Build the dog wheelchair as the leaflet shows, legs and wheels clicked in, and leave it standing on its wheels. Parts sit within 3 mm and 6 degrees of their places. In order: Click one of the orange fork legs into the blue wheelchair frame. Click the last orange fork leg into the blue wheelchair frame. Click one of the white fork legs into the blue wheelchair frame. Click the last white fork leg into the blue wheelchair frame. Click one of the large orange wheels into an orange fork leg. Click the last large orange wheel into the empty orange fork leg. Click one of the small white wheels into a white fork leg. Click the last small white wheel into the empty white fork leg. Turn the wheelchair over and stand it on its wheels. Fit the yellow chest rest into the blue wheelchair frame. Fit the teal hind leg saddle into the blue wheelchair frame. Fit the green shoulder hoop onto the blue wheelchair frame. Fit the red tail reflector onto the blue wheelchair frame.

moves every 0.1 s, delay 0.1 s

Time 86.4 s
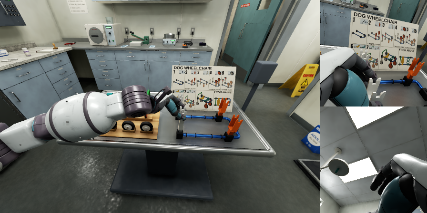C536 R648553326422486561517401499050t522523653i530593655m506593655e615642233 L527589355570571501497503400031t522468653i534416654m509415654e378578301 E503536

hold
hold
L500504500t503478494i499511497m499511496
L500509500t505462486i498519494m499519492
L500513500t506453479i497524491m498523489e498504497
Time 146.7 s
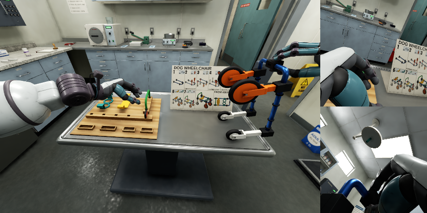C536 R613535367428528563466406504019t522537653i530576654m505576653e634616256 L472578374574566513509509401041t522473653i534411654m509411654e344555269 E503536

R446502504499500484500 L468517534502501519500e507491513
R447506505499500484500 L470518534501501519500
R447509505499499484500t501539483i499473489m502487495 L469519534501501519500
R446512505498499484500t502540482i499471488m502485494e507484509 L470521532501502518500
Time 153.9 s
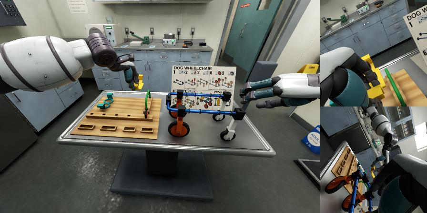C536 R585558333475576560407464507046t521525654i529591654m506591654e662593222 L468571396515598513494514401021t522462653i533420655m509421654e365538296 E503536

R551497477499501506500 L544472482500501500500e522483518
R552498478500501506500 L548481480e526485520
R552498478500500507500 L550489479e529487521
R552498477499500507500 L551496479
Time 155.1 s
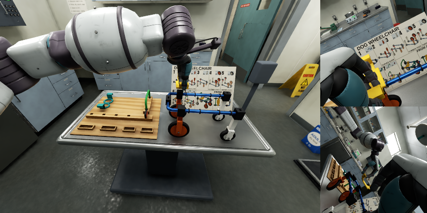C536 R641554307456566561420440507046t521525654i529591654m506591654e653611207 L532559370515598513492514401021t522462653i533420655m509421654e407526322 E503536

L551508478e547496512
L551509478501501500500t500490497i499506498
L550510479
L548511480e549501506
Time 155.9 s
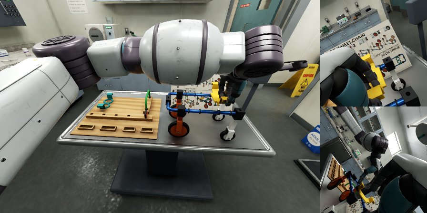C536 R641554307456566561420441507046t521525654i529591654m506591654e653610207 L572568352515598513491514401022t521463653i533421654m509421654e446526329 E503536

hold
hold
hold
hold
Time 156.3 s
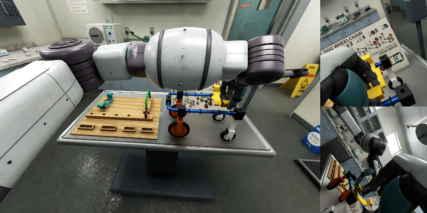C536 R641554307456566561420441507046t521525654i529591654m506591654e653611207 L574571352516598513492514401022t521463653i533421654m509421654e447527330 E503536

hold
L500502499
L501505497500499501500
L501510497
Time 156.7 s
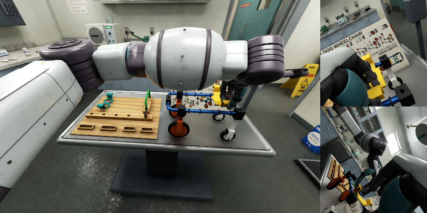C536 R641554307456566561420441507046t521525654i529591654m506591654e653611207 L574571352516598513492514401022t521463653i533421654m509421654e447528330 E503536

L501513499
L501515500
L500515500e499507501
L500515500e501504500
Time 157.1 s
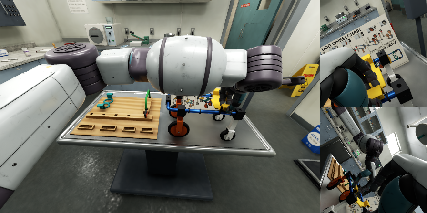C536 R641554307456566561420441507046t521525654i529591654m506591654e653611207 L574576351515598513492514401022t521463653i533421654m509421654e448531330 E503536

L500513500501500500500
L500508500
hold
hold
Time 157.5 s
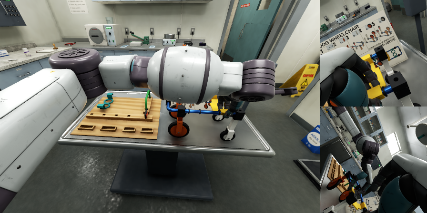C536 R641555307456566561420441507046t521525654i529591654m506591654e653611207 L574583352515598514492515401021t521463653i533421654m509421654e448533330 E503536

Lt501492498i500504499m500504499
Lt500497500i500501500m500501500
Lt500501500i500499500m500499500
hold
Lt500501500i500499500m500499500
Lt500501500i500499500m500499500
Lt500503500i500497500m500497500
Lt500505500i500496500m500496500
Lt500504500m500496500
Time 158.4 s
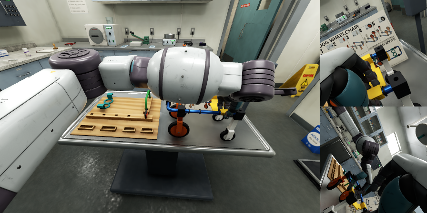C536 R641555307456566561420441507046t521525654i529591654m506591654e653611207 L574583351515598514492515401027t521466653i533418654m509418654e448533330 E503536

Li500498500
L500498499i500499500
L498487499t500504500i500496500m500496500
L494475499
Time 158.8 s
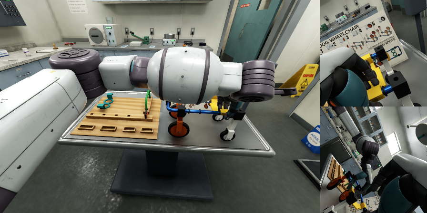C536 R641555307456566561420441507046t521525654i529591654m506591654e653611207 L574582351515598514492515401034t521469653i533415654m509415654e448533330 E503536

L480469503e479483498
L466471509e464485497
L455478515i500499500e455490495
L450485517499500500500e450495493
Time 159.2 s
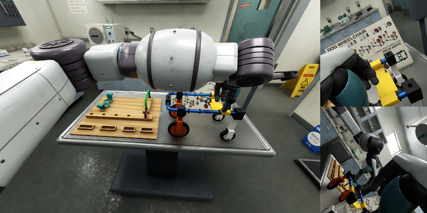C536 R641554307456566561420441507046t521525654i529591654m506591654e653611207 L566570353515598514492515401041t521473653i533412654m509411654e440527329 E503536

L448490518e448500491
L449493518t501500500e450501489
L449495518e450500486
L448497518e450503484
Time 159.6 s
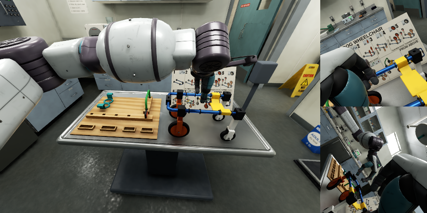C536 R641554307456566561420441507046t521525654i529591654m506591654e653611207 L544565360515598513492515401042t521473653i533411654m509411654e418526325 E503536

L448498518e453506483
L448501519e453507481
L449499519e456504479
L449499518500499500500e459504478
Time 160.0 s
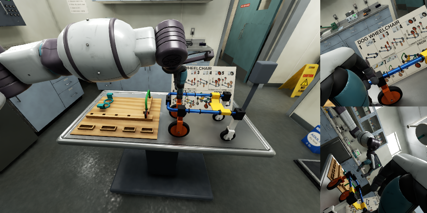C536 R641555307456566561420441507046t521525654i529591654m506591654e653611207 L521565368515598513492514401042t521473653i533411654m509411654e397528318 E503536

L448500517e461506477
L448500518e461506475
L448500518e465507475
L448500518e466506474
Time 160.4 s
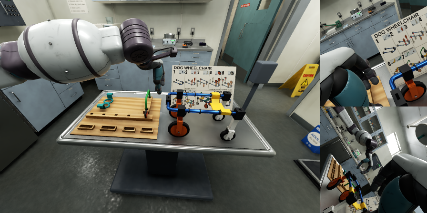C536 R641554307456566561420441507046t521525654i529591654m506591654e653611207 L499564376514598513493514401042t521473653i533411654m509411654e379531308 E503536

L448500518e469505474
L449500518e472506475
L449501519e475506476
L449503518e476507476
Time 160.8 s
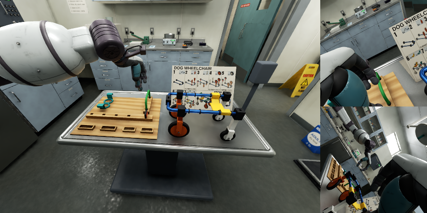C536 R641554307456566561420441507046t521525654i529591654m506591654e653611207 L476564384514598513493514401042t521473653i533411654m509411654e365533296 E503536

L449505518e478506476
L449511517e480507477
L451516517e482507478
L453523517
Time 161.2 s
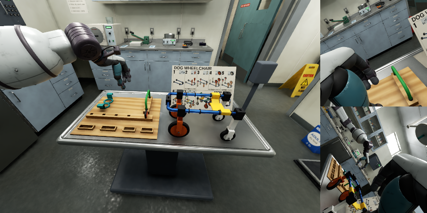C536 R641554307456566561420441507046t521525654i529591654m506591654e653611207 L454567392514598513493514401042t522473653i533411654m509411654e355536286 E503536

L455526516500499499500
L456531515
L457531515
L458532514e492508488
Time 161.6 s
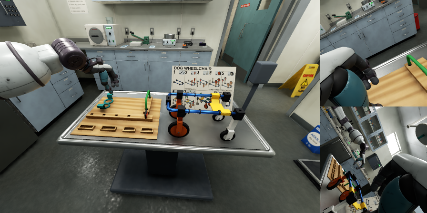C536 R641555307456566561420441507046t521525654i529591654m506591654e653611207 L434579399515598513494514401042t522473653i533411654m509411654e349542278 E503536

L458532514e492507488
L458531515e495508492
L459531515e496509493
L460530514e497507495
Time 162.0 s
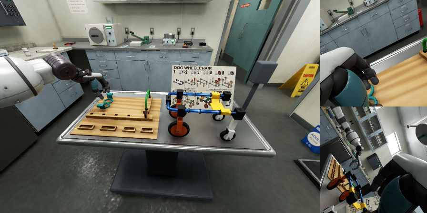C536 R641554307456566561420441507046t521525654i529591654m506591654e653611207 L416592405515598512494513401042t522473653i533411654m509411654e346545273 E503536

L466526511e498509496
L475518508e499506498
L487509504
hold
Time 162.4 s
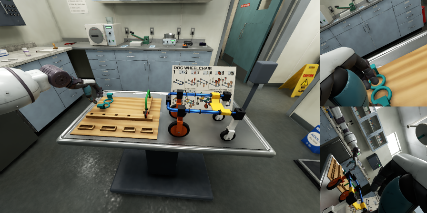C536 R641554307456566561420441507046t521525654i529591654m506591654e653611207 L402603410515598512494514401042t522473653i533411654m509411654e346548272 E503536

hold
hold
L501508501
L502517502
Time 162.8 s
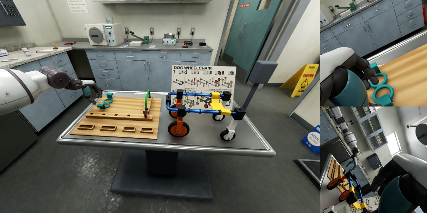C536 R641554307456566561420441507046t521525654i529591654m506591654e653611207 L400603410515598513494514401042t522473653i533411654m509411654e345548272 E503536

L503523503
L503522503t500499500i500501500m500501500
L503520502t500495500i500504500m500505500
L502516501t500492500i500508500m500508500
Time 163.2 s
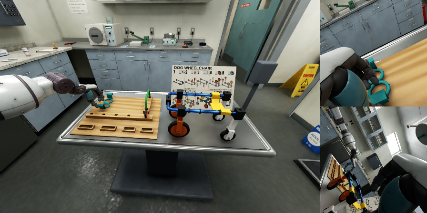C536 R641554307456566561420441507046t521525654i529591654m506591654e653611207 L402612411515598512494514401042t521473653i533411654m509411654e346551273 E503536

L501509501t500490500i500510500m500511500
Lt500499500i500501500m500501500
Lt500495499i500502499m500502499
Lt501491498i500503499m500503498
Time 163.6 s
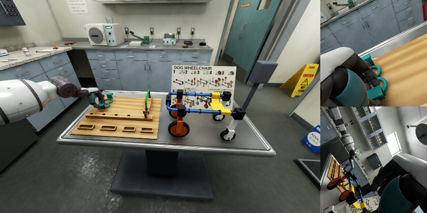C536 R641554307456566561420441507046t521525654i529591654m506591654e653611207 L402616412515598513494514401025t522465653i533419654m509420655e347553274 E503536

L500500500t501489497i499506499m500506498
hold
hold
L500498500i500504499
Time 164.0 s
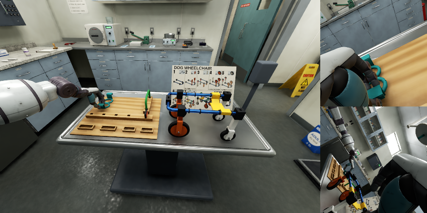C536 R641554307456566561420441507046t521525654i529591654m506591654e653611207 L402616412515598513494514401022t522463652i533420654m509420654e347553274 E503536

L502489499
L505479498
L513470494e499488500
L522466491e499486500
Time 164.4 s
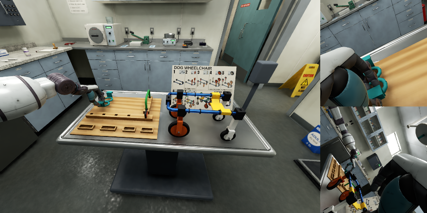C536 R641554307456566561420441507046t521525654i529591654m506591654e653611207 L404610411515598513494514401022t522463652i534420654m509420654e347552273 E503536

L528460489e500488501
L530459488e501487503
L531457487
L531458487
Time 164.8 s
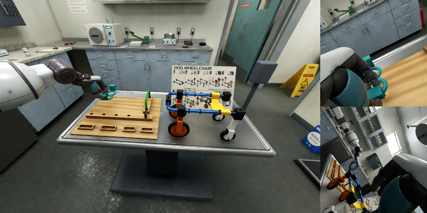C536 R641554307456566561420441507046t521525654i529591654m506591654e653610207 L416593406515598513494514401022t522463652i534420654m509420654e347546274 E503536

L532457487
L532457488499501500500
L532458487e507484510
L532458487e509483512
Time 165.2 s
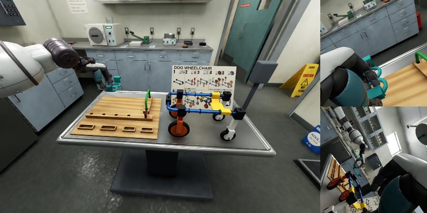C536 R641554307456566561420441507046t521525654i529591654m506591654e653610207 L429574400515598513493514401022t522463652i534420654m509420654e348541277 E503536

L535461486e510484513
L539466485e511486514
L543474483e513488516
L546481481e514490517
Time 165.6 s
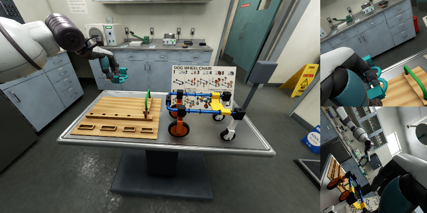C536 R641554307456566561420441507046t521525654i529591654m506591654e653611207 L445559394515598513493514401022t522462652i534420654m509420654e352535282 E503536

L548491480e515493518
L550496480e518493520
L550498480e520492521
L550499479500501500500e521492521
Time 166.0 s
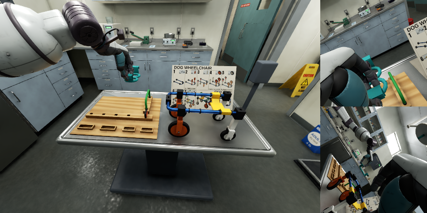C536 R641554307456566561420441507046t521525654i529591654m506591654e653611207 L466555385515598513493514401022t522462652i534420654m509420654e359531290 E503536

L550501479e524495523
L550500480e527493524
L551500480e529491524
L550499479e532490524
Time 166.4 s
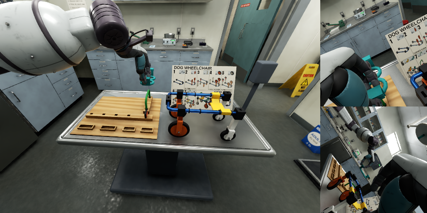C536 R641554307456566561420441507046t521525654i529591654m506591654e653610207 L488555376515598513493514401022t522462652i534420654m509420654e370527300 E503536

L550500478e534492524
L550501479e536492524
L550503480e539494523
L550506480e539494522
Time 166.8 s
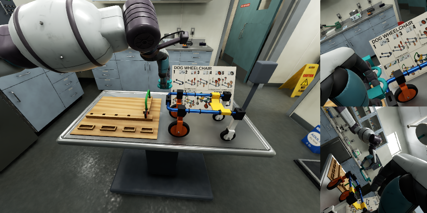C536 R641554307456566561420441507046t521525654i529591654m506591654e653611207 L510555367515598513493514401022t522462652i534420654m509420654e385524310 E503536

L549510480500501500500
L548511480
L545515481e542500517
L540517483
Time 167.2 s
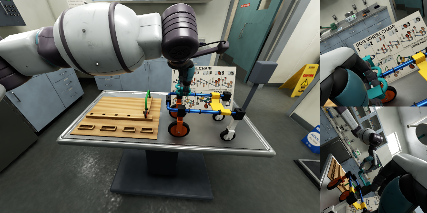C536 R641555307456566561420441507046t521525654i529591654m506591654e653611207 L531560359515598512492514401022t522462652i534420654m509420654e403523320 E503536

L527519488
L513521494
L503512499
L500504500
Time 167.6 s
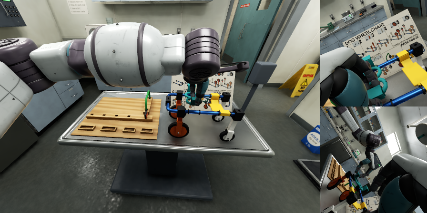C536 R641556308456566561420441507046t521525654i529591654m506591654e652612207 L541569355515598512492513401022t522462652i534420654m509420654e414527325 E503536

hold
hold
L500502500501500499500
L499503500502501499500
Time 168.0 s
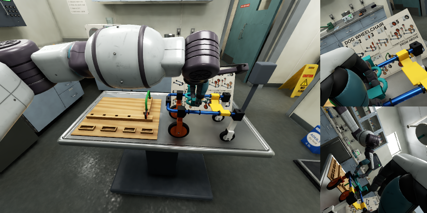C536 R641556308456566561420441507046t521525654i529591654m506591654e652612207 L541570355516598512492514401022t522462652i534420654m509420654e414528325 E503536

L499504499503501499500
L499504499503501498500
L500508500t500492499i499505499
L500512501
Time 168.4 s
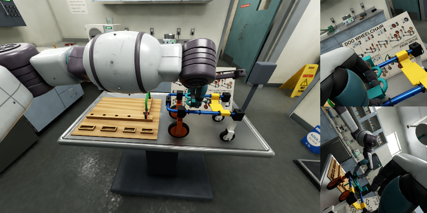C536 R641556308456566561420441507046t521525654i529591654m506591654e652612207 L541571355518597516491518402022t522462652i534420654m509420654e413529325 E503536

L500515500
L500515500
L500514500e501504500
L500514500t500490498i500505499m500505499
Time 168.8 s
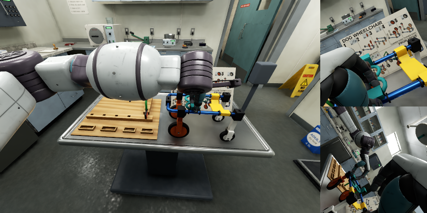C536 R641556308456566561420441507046t521525654i529591654m506591654e652612207 L541578355518597516491518402022t522463653i533421654m509421653e413534325 E503536

L500514500
L499514501
L500508501
Lt501488496i499502499m499503499
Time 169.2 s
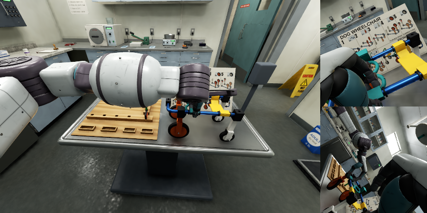C536 R641557308456566561420441507046t521525654i529591654m506591654e652612207 L541584355518597516491518402022t521465654i534423654m509422653e412537325 E503536

hold
hold
Re503503502 L500491501
L500481501
L500477500
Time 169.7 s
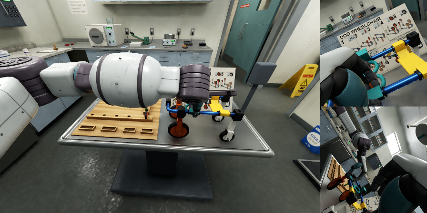C536 R641556308456566561420441507046t521525654i529591654m506591654e652611207 L541582355518597516491518402022t521464653i533422654m508422653e413536325 E503536

L500476500
L500487499
Lt501491499i500505499
hold
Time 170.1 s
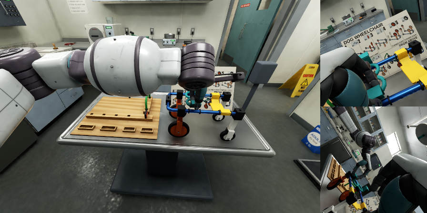C536 R641555307456566561420441507046t521525654i529591654m506591654e653611207 L541573354518597516491518402021t521463652i533420654m508421654e413532325 E503536

hold
L500499500
L500498500499500500500
L500496501497500500500
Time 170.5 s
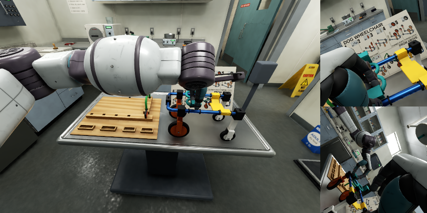C536 R641555307456566561420441507046t521525654i529591654m506591654e653611207 L541573354518597516491518402022t521463653i534421654m508421654e413532325 E503536

L500496502495500500500e500493499
L500496502495500501500e501495500
L500496501495501501500e500497500
L500498501495501500500
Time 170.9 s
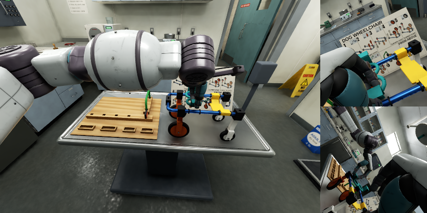C536 R641555307456566561420441507046t521525654i529591654m506591654e653611207 L541571355517598510491512401022t521463653i534421654m508421654e413530325 E503536

hold
hold
L500502500
L500504500
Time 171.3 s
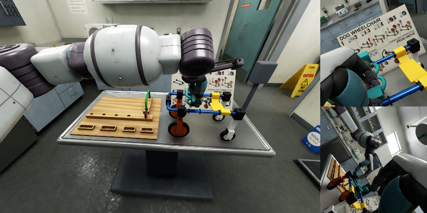C536 R641555307456566561420441507046t521525654i529591654m506591654e653611207 L541570355517598505490507401022t521463653i534421654m508421654e413530324 E503536

L500506500
L500506500
L500506500
L500505500
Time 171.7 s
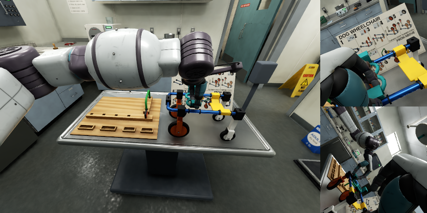C536 R641555307456566561420441507046t521525654i529591654m506591654e653611207 L541573355517598505490507401022t521463653i534421654m508421654e413531325 E503536

L500505500
L500505500
L500506500
L500506500
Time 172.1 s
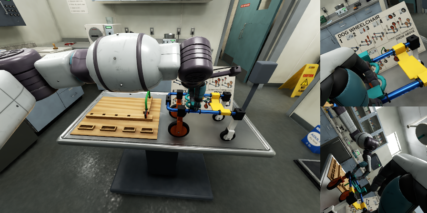C536 R641555307456566561420441507046t521525654i529591654m506591654e653611207 L541575355517598505490507401022t521463653i534421654m508421654e413533325 E503536

L500506500
L500505500
L500505501
L500506501t501489497m500504499
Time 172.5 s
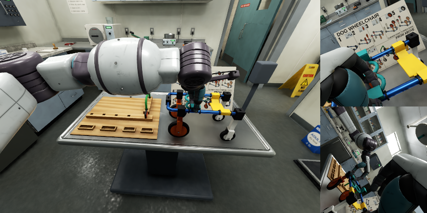C536 R641555307456566561420441507046t521525654i529591654m506591654e653611207 L541577355517598505490507401022t521463653i534421654m508421654e413534325 E503536

L500506501
L500506501e501499500
L500506501
L500506501
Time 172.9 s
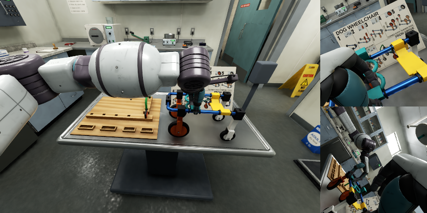C536 R641555307456566561420441507046t521525654i529591654m506591654e653611207 L541580355518598506490508401022t521464654i533422654m509422654e413535325 E503536

L499506501
L499506501
L500504501
hold
